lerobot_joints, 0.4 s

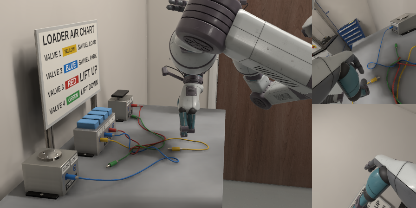R joints 72 57 3 140 30 -59 126, 653 -286 449, 71 70 13, 66 -71 23, 119, tips 21 -14 152, 30 130 154, 6 130 155. L joints 155 14 -114 110 -68 105 8, 602 16 59, 7 3 -100, 19 -98 -2, 9, tips 24 -37 134, 26 -79 135, 9 -54 93. Torso joints 274. Camera 485 1062 488, 19 -94 -30, -98 -20 0
{"right_j1.pos": 72.1, "right_j2.pos": 57.0, "right_j3.pos": 3.2, "right_j4.pos": 139.8, "right_j5.pos": 29.6, "right_j6.pos": -59.2, "right_j7.pos": 126.1, "right_grip.pos": 100, "right_thumb_x.pos": 21.3, "right_thumb_y.pos": -13.6, "right_thumb_z.pos": 151.9, "right_index_x.pos": 30.0, "right_index_y.pos": 129.6, "right_index_z.pos": 153.6, "right_middle_x.pos": 5.7, "right_middle_y.pos": 130.3, "right_middle_z.pos": 154.5, "left_j1.pos": 154.7, "left_j2.pos": 14.2, "left_j3.pos": -114.3, "left_j4.pos": 110.4, "left_j5.pos": -67.6, "left_j6.pos": 104.7, "left_j7.pos": 7.8, "left_grip.pos": 7, "left_thumb_x.pos": 24.3, "left_thumb_y.pos": -37.4, "left_thumb_z.pos": 133.5, "left_index_x.pos": 26.4, "left_index_y.pos": -78.6, "left_index_z.pos": 135.2, "left_middle_x.pos": 8.8, "left_middle_y.pos": -54.1, "left_middle_z.pos": 93.2, "t1.pos": 274.0}

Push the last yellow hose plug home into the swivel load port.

{"right_j1.pos": 72.1, "right_j2.pos": 57.0, "right_j3.pos": 3.1, "right_j4.pos": 139.8, "right_j5.pos": 29.6, "right_j6.pos": -59.1, "right_j7.pos": 126.1, "right_grip.pos": 100, "right_thumb_x.pos": 21.2, "right_thumb_y.pos": -13.5, "right_thumb_z.pos": 151.9, "right_index_x.pos": 30.0, "right_index_y.pos": 129.5, "right_index_z.pos": 153.6, "right_middle_x.pos": 5.7, "right_middle_y.pos": 130.2, "right_middle_z.pos": 154.5, "left_j1.pos": 154.6, "left_j2.pos": 14.2, "left_j3.pos": -114.6, "left_j4.pos": 110.5, "left_j5.pos": -68.5, "left_j6.pos": 104.4, "left_j7.pos": 7.9, "left_grip.pos": 7, "left_thumb_x.pos": 24.3, "left_thumb_y.pos": -37.3, "left_thumb_z.pos": 133.1, "left_index_x.pos": 26.4, "left_index_y.pos": -78.5, "left_index_z.pos": 135.2, "left_middle_x.pos": 8.8, "left_middle_y.pos": -54.1, "left_middle_z.pos": 93.3, "t1.pos": 274.0}
